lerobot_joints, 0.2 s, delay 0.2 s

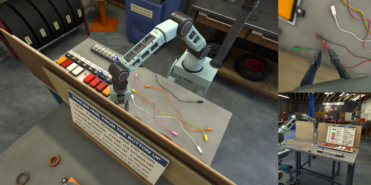R joints 20 40 4 70 2 66 -58, 622 -163 63, 8 6 -100, -65 76 -1, 28. Torso joints 251. Base. Camera 941 139 836, -50 -31 -81, -56 83 3
{"j1.pos": 19.8, "j2.pos": 40.0, "j3.pos": 4.1, "j4.pos": 70.3, "j5.pos": 1.9, "j6.pos": 66.4, "j7.pos": -58.3, "grip.pos": 20, "t1.pos": 250.8, "forward.pos": 0.0, "left.pos": 0.0, "turn_left.pos": 0.0}

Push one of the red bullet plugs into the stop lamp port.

{"j1.pos": 20.5, "j2.pos": 40.0, "j3.pos": 4.4, "j4.pos": 72.3, "j5.pos": 2.3, "j6.pos": 64.4, "j7.pos": -59.0, "grip.pos": 20, "t1.pos": 250.8, "forward.pos": 0.0, "left.pos": 0.0, "turn_left.pos": 0.0}
